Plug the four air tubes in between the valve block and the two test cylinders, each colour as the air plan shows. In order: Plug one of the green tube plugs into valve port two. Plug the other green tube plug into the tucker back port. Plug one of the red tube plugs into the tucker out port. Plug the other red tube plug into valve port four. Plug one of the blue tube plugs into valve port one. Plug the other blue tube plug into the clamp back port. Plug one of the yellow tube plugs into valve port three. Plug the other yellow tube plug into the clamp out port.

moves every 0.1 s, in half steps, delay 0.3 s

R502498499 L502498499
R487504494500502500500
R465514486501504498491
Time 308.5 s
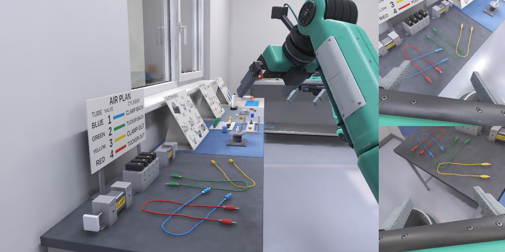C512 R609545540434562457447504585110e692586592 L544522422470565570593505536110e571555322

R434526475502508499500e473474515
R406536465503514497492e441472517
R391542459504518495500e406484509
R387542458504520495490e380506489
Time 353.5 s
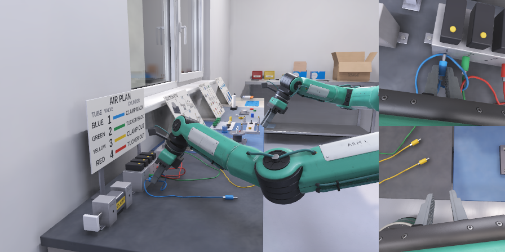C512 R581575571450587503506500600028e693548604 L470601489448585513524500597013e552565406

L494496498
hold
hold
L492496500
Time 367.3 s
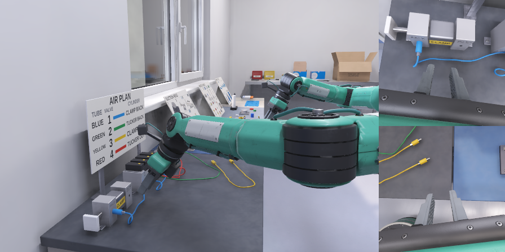C512 R581575571450587503506500600028e693548604 L475590454449583522540500592029e549536360

L577500603502530501500
L578500601502532501500
L578500601500534500500
L576500600500534500500e493500560
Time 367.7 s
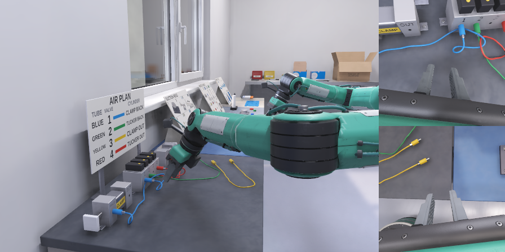C512 R581575571450587503506500600028e693548604 L489591474454583531556500583029e547537369

Re496506499 L575500602502534501500
L576498600502534501500
L578498599502534499500
L576502598501532498500
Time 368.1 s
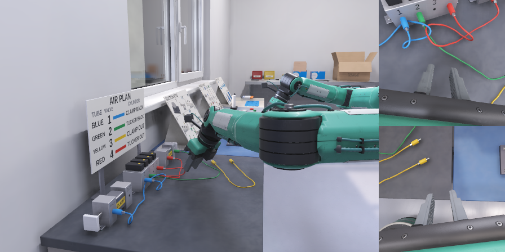C512 R581575571450587503506500600028e692549604 L507591499464583543577501564029e545536382

L576500600502530501500
L576500600502530501500
L578498601502528501500
L578498601502526501500
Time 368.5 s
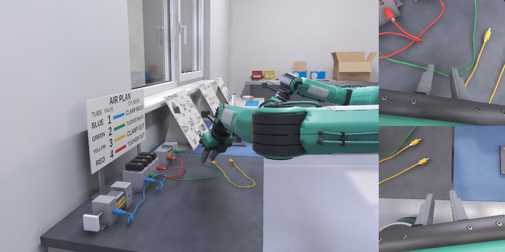C512 R581575571450587503506500600028e693549604 L521592518474583550589500546029e546538398

L576506598500524500500
L571518595500520500500
L559528577502514501500
L540536549502508501500
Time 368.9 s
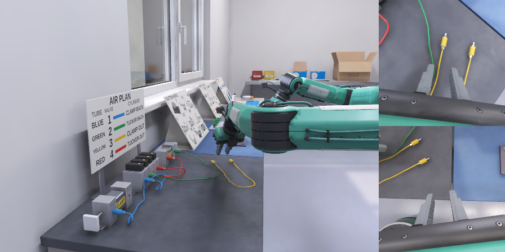C512 R581575571450587503506500600028e692549604 L539593543485583554597500526029e550541417

L521530522502504501500
L509514507
hold
hold
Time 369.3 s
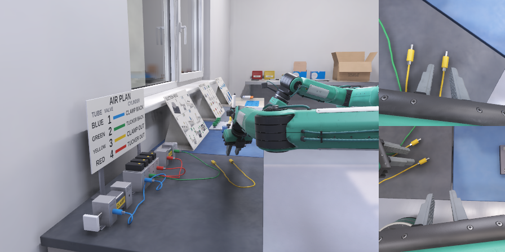C512 R581575571450587503506500600028e692549604 L547600553489583555598500520029e555546429

L502524509
L502548521
L502544521
L501520513
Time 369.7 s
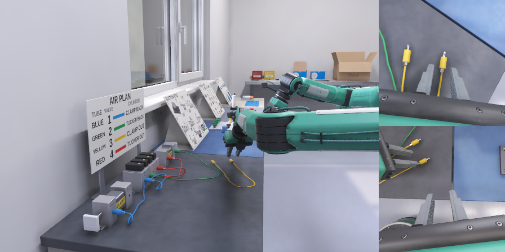C512 R581575571450587503506500600028e692549604 L547602554488582556598500520029e556547430

L501508504
L501502502500500500471
L500500500
hold
